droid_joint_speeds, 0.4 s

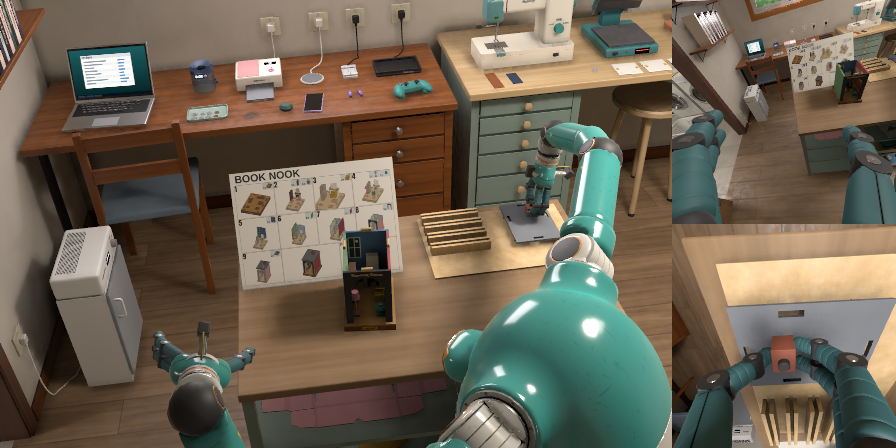R joints 70 102 -105 49 -34 67 -1, 311 -747 906, 14 12 -98, -63 77 0, 19, tips 0 -18 145, 12 17 146, -12 17 146. L joints 38 78 27 99 -68 81 -124, 464 360 1271, 62 -66 -43, -78 -56 -26, 126, tips 0 75 145, 12 -74 147, -12 -74 147. Torso joints 471. Base. Camera -247 941 2152, 47 -65 -59, -83 -55 -7

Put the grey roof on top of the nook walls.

[0.07, 0.06, 0.03, 0.04, -0.10, 0.06, 0.06, 0.97, 0.000, 0.003, 0.000, 0.000, -0.005, -0.002, 0.000, -0.003, -0.001, 0.00, 0.00, 0.00, 0.00, 0.00, 0.00, 0.00, 0.00, 0.000, 0.000, 0.000, 0.000, 0.000, 0.000, 0.000, 0.000, 0.000, 0.000, 0.000, 0.000, 0.000]
